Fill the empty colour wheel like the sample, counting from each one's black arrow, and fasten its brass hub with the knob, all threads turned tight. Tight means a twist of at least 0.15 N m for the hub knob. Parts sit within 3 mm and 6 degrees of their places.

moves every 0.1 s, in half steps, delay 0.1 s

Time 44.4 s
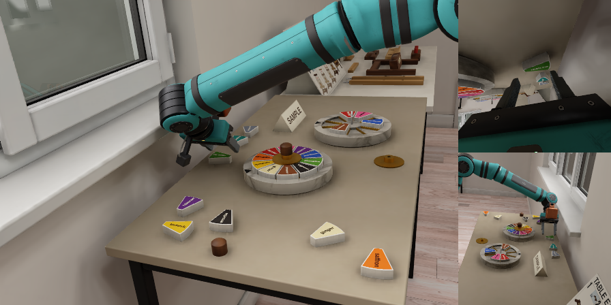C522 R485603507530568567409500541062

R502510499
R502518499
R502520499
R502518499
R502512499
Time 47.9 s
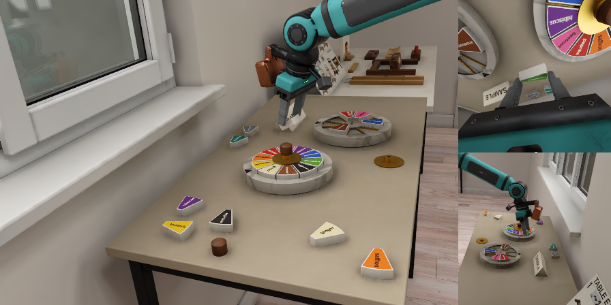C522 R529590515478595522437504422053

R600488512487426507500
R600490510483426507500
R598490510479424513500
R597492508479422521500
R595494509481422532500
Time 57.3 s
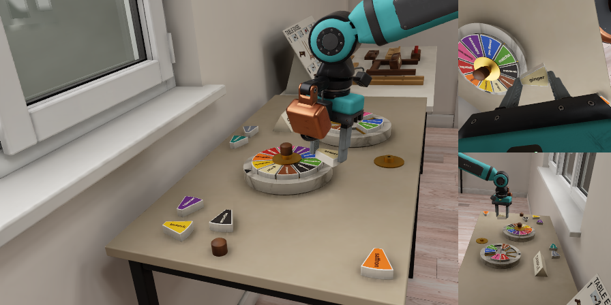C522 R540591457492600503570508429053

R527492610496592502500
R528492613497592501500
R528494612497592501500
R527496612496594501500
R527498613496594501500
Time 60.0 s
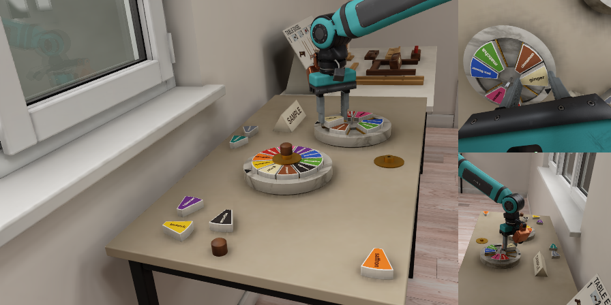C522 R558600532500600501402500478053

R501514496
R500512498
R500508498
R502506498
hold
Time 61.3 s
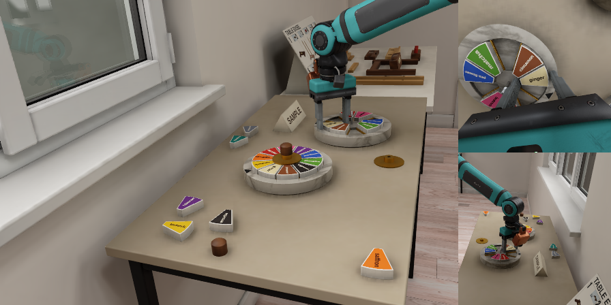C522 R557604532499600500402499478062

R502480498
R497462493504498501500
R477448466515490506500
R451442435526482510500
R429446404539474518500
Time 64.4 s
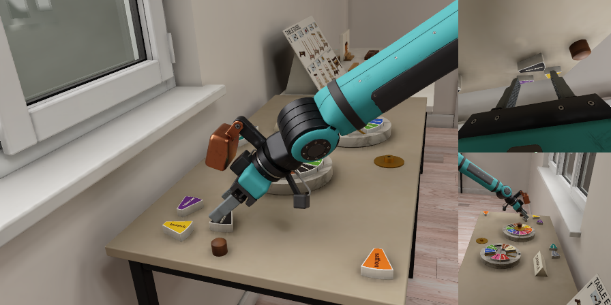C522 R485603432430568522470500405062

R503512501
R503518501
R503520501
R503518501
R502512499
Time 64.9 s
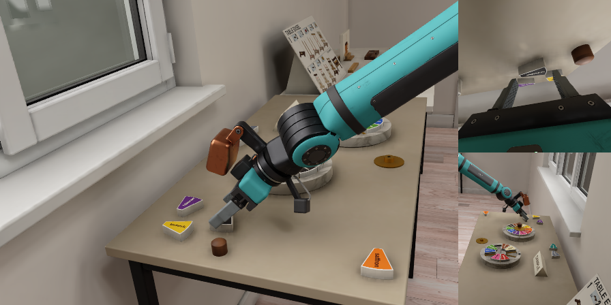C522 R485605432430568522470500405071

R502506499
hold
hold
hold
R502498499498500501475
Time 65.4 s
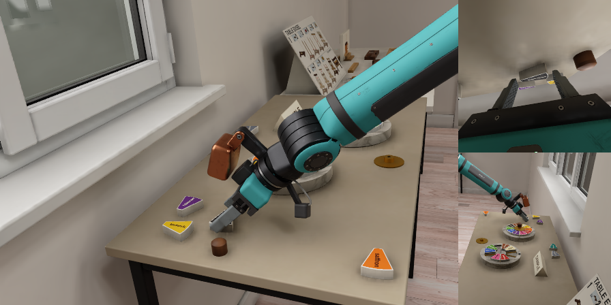C522 R485607432430568522470500405071

hold
hold
hold
R500488500501500502500
R500474500
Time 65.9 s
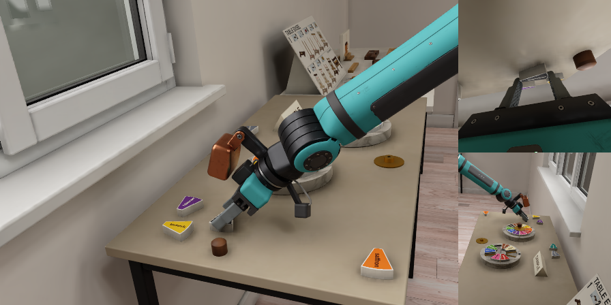C522 R485607432430568521470499405053

R509446508504500505490
R522418524506500506500
R544406547509500503500
R569414573511502496500
R587432590512502490500
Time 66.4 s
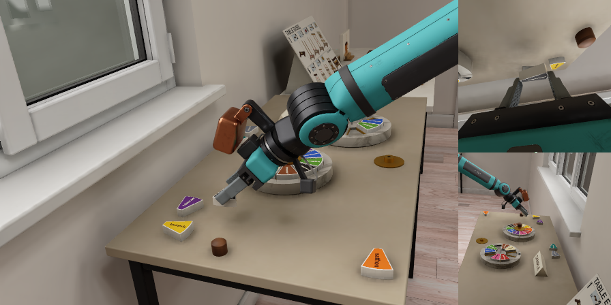C522 R489594437428566524470502405053

R597448602510502486500
R601462606508500485500
R604472608507500483500
R605478607505498484500
R605484608502496485500
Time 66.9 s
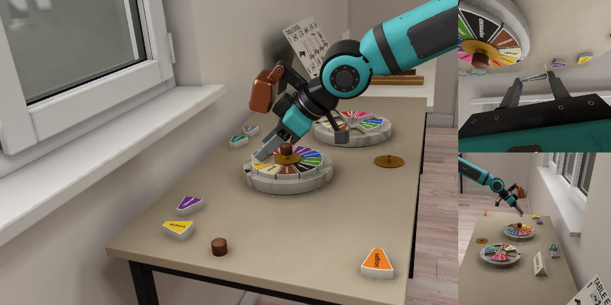C522 R510585459435571529471511405053

R606488608500494485500
R604492607496494487500
R604494606495492489500
R603496607494492493500
R603500606493490498500
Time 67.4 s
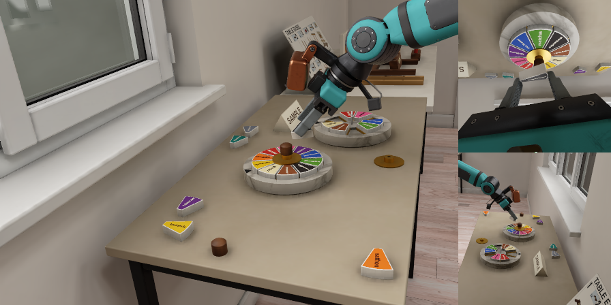C522 R532583481440577524477512404053

R602504606492488502500
R602508605493486506500
R600510607494486509500
R597516605494488515500
R594524603497488519500
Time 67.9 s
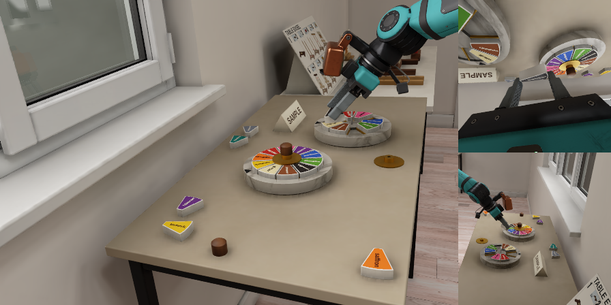C522 R553584504436576514486506401053

R582538590496490519500
R566550569498494516500
R545552544495496511500
R524544522496498504500
R511530507496500500500
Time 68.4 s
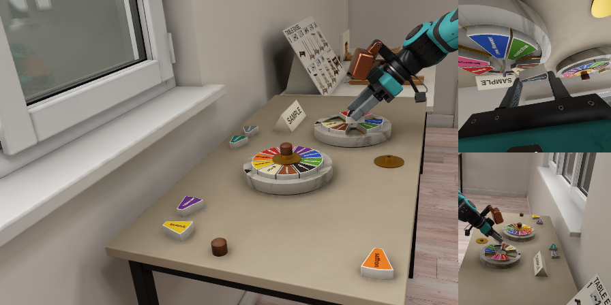C522 R567593520427568508491502400053

R504514500498500498500
hold
hold
hold
R500500498
R500504498
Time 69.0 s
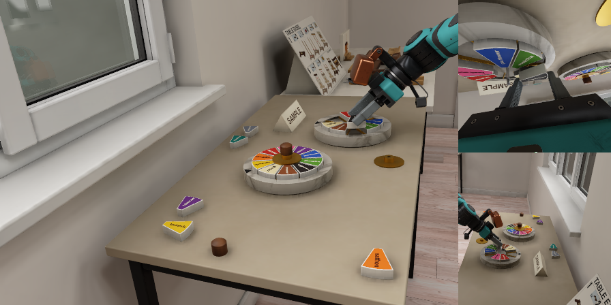C522 R568596521427568507491500400053

R500512498
R502516498
R502518498
R502516498
R502514498
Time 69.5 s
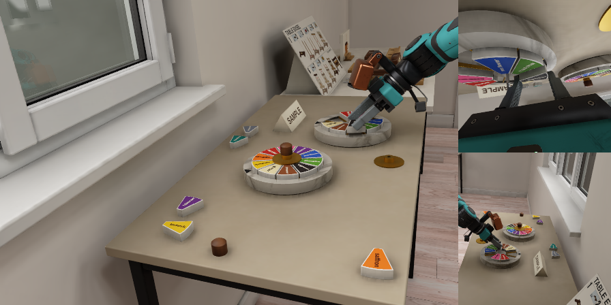C522 R568600521427568506491500400053

R502510498
R502508498
R500506498
hold
hold
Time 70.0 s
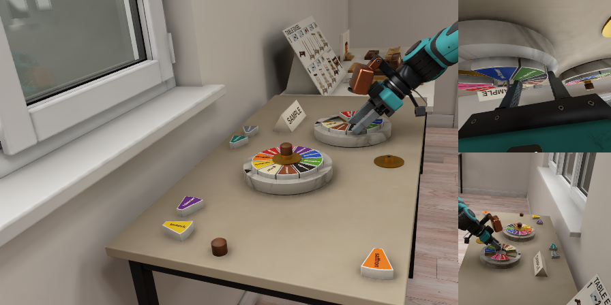C522 R568602521427568506491500400053

R500500498500502500510
R500500498500502500508
hold
R502498498
R502494498
R502482498
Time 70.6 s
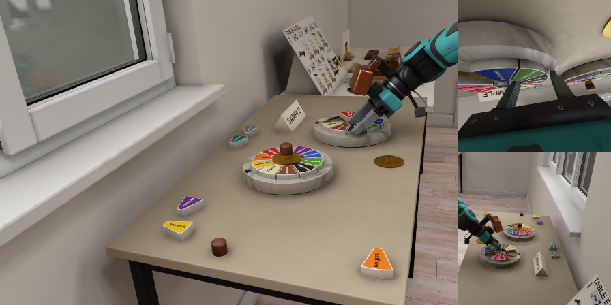C522 R568602521427568507491500400061

R498462496502500500500
R480438482503500494500
R457424464505504486500
R429432442504508476500
R407448426503514470500
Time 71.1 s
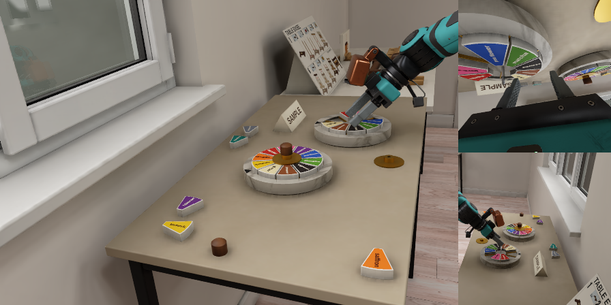C522 R565594519430571508490502400061

R393466421505520469500
R387474418509524475500
R386482417514526484500
R384484416517526491500
R382488416518524498500
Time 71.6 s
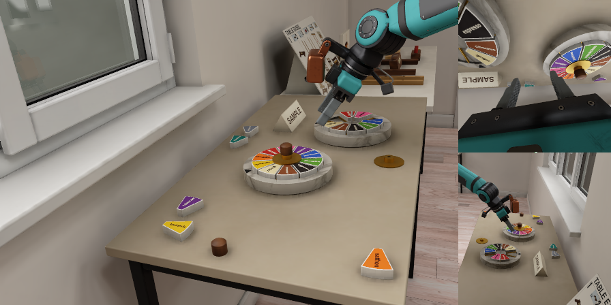C522 R543587502448583520477509403061

R380492417518522505500
R380494416516520512500
R379496415515518518500
R377498415512516521500
R376502414510514524500
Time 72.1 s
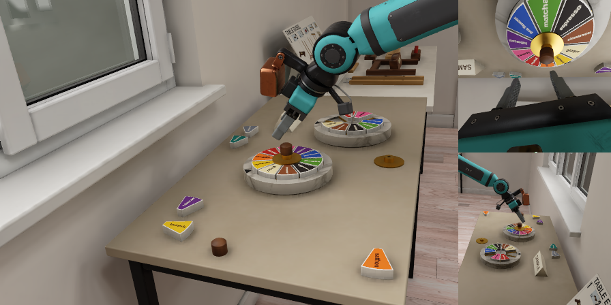C522 R517586485450578539461520410061

R376504414506512528500
R375508413504512530500
R376512412501508531500
R376520412497506532500
R379528414493502532500
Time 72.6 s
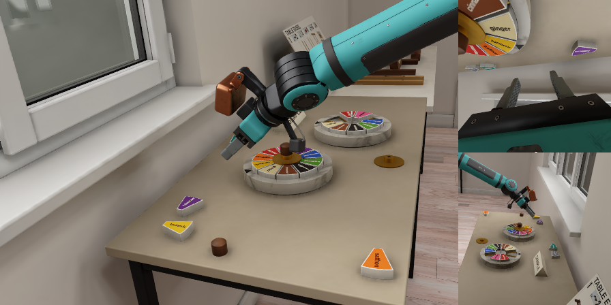C522 R490587466441565548449516415061

R386538418488500531500
R410552432489498524500
R436562451490496514500
R464556473
R485542488496498500500
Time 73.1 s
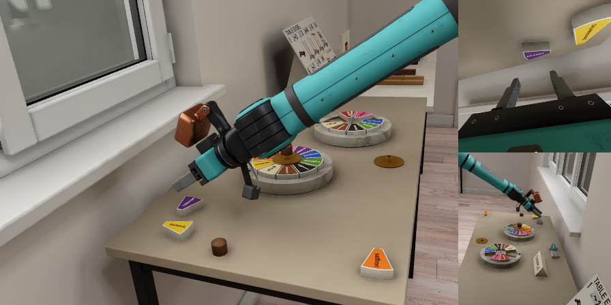C522 R467597450430556544447502415061

R498522497
R503508501499500498500
hold
hold
hold
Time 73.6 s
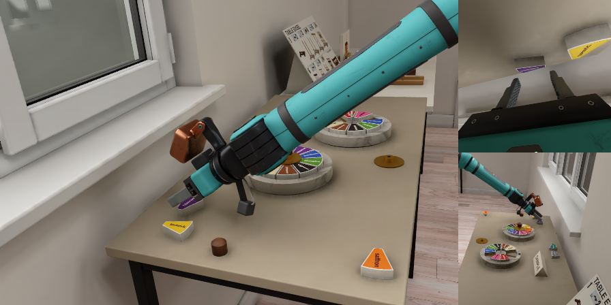C522 R465602448430557543448500415061

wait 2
R502504499500500500509
R503510501
R503518501
R503520501498500501500
R502516499
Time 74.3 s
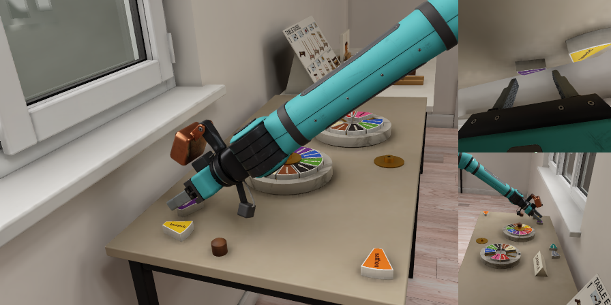C522 R465604449430557543448500415070

R502512499
hold
hold
hold
hold
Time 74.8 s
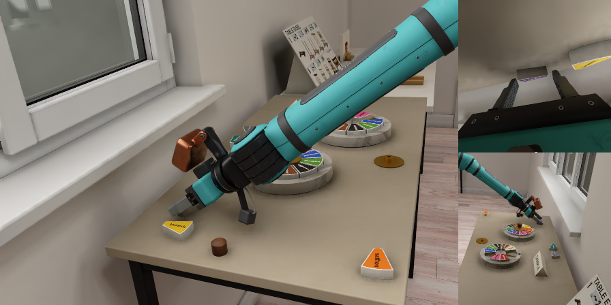C522 R465607449430557542448500415070

hold
hold
R501496502
hold
hold
hold
R502496499500500500476
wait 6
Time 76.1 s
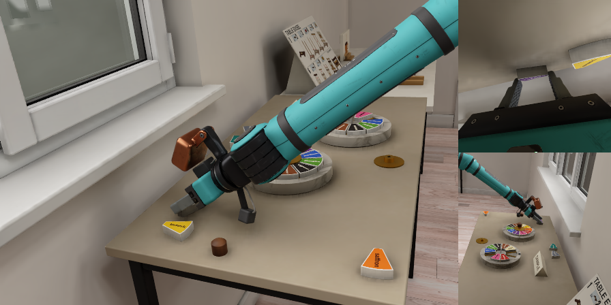C522 R465607449430557542448500415053

hold
R503496501
R503482501501500502490
R508462505
R529436520501504506500
R556420541501508509500
R586420567502512511500
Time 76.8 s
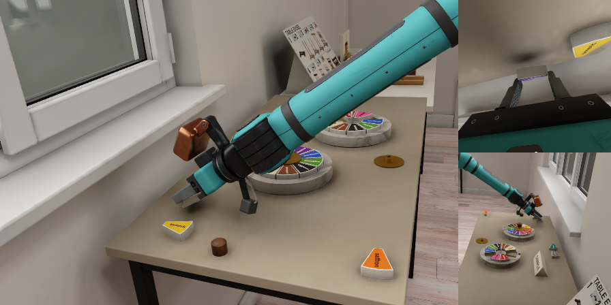C522 R468601451429556543447499415053

R605430583503516508500
R618444592502518506500
R624454594501520504500
R627460596502522503500
R626466597502522503500
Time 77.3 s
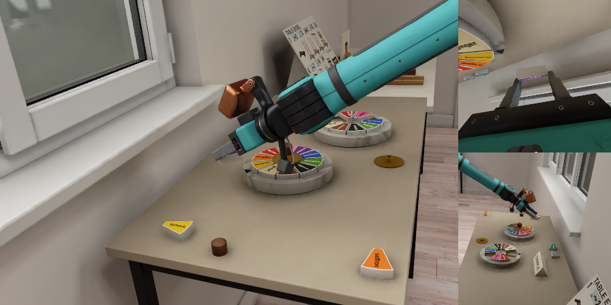C522 R490587468432552552438496422053

R627470598503524503500
R628474598501524502500
R630474598501526501500
R630478599501526501500
R631480600501528501500
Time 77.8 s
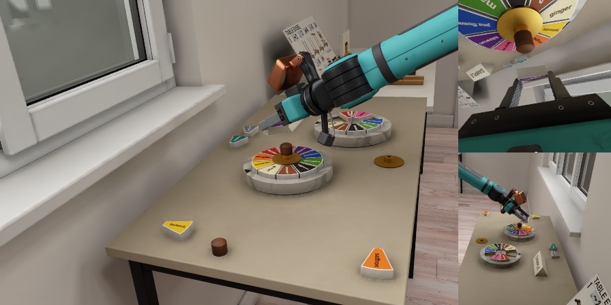C522 R517582489440550563426495433053

R632484598502528501500
R632486598502528501500
R632488597503530500500
R633494600501530498500
R634498599501532498500
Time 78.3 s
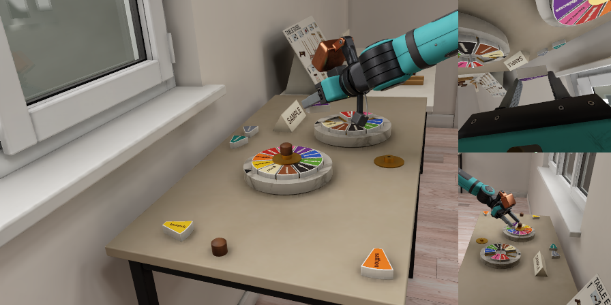C522 R545579511453549574414495449053

R632506599499530497500
R633512596499532497500
R629528593495530496500
R619544584494528493500
R593562566493522491500
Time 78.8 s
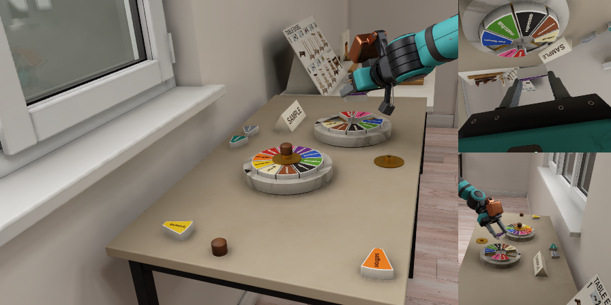C522 R573582531471551581405496469053

R564574543490516491500
R535566522490510491500
R517550508
R506526501
hold
